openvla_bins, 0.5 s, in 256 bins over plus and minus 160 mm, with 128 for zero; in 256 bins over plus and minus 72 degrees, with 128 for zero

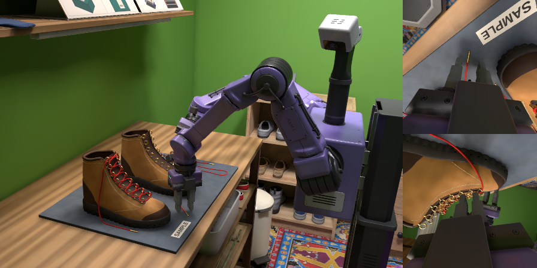R -79 62 1448, -36 79 -50, 91 42 2, 12. L -53 226 1255, -3 94 34, -92 10 -39, 30. Base. Camera 671, 4 -94 -34

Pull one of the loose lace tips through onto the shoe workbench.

128 128 128 128 128 128 33 129 133 139 128 128 128 60 128 128 128
